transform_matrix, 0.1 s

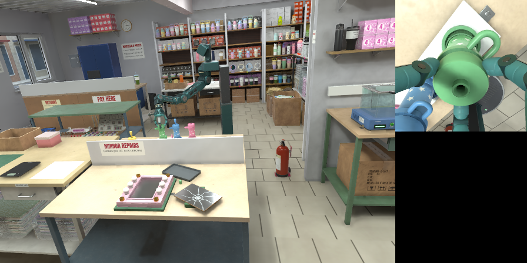R 495 471 145, 2 2 -100, 6 -100 -2, 51, tips 0 -34 151, 29 17 151, -29 17 151. Base. Camera 75 2536 827, 5 -94 -35, -100 -2 -9
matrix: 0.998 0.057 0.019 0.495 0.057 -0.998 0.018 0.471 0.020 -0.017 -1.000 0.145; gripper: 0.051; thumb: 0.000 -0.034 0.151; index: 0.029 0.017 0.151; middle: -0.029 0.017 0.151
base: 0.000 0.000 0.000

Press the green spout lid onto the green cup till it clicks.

matrix: 0.998 0.058 0.008 0.494 0.058 -0.998 0.001 0.472 0.008 -0.001 -1.000 0.148; gripper: 0.037; thumb: 0.000 0.004 0.131; index: -0.015 -0.008 0.120; middle: 0.013 -0.013 0.119
